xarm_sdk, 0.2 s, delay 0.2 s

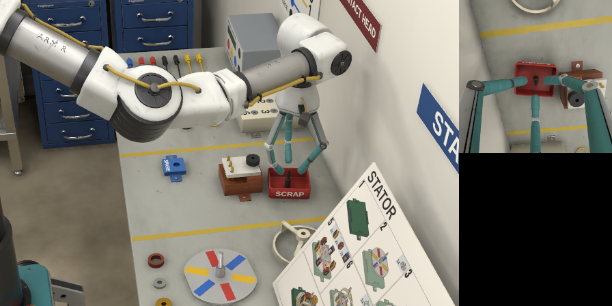R 653 -206 62, 0 0 -100, -75 66 0, 32, tips 0 -23 199, 19 11 200, -19 11 200. Base. Camera 165 -1340 1018, 24 76 -60, 96 -27 4
arm.set_servo_cartesian([653.3, -206.2, 62.2, 180.0, 0.1, -131.1])
arm.set_gripper_position(156)
arm.move_thumb(0.0, -22.9, 199.4)
arm.move_index(19.4, 11.0, 199.6)
arm.move_middle(-19.3, 10.9, 199.7)
base.move(0.0, 0.0, 0.0)

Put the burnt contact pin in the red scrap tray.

arm.set_servo_cartesian([619.1, -204.1, 158.7, 179.9, 0.1, -131.1])
arm.set_gripper_position(380)
arm.move_thumb(0.0, -46.3, 199.4)
arm.move_index(40.4, 23.3, 199.7)
arm.move_middle(-39.9, 23.2, 199.8)
